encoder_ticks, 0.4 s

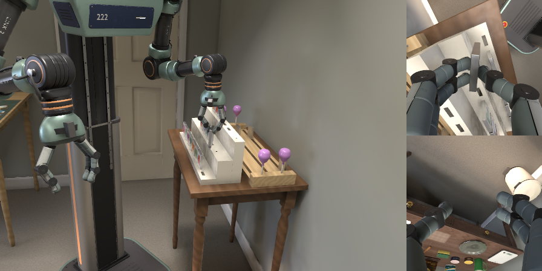R joints -8 32 120 30 -96 -75, 411 -338 265, 21 0 -98, 0 100 0, 56, tips 0 -37 145, 12 36 146, -12 36 146. L joints -22 4 128 2 -104 34, 300 252 215, 4 2 -100, -85 -52 -5, 5, tips 0 12 145, 12 -11 147, -12 -11 147. Torso joints 928. Base. Camera 1022 -611 630, -62 70 -37, 73 68 6
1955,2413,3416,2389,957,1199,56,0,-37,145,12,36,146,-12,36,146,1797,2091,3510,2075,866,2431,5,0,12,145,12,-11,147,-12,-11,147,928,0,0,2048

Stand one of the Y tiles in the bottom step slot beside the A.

1955,2412,3416,2388,956,1198,57,0,-37,145,12,37,146,-12,37,146,1758,2008,3371,1988,1035,2666,0,0,2,141,12,-3,144,-12,-3,144,928,0,0,2048
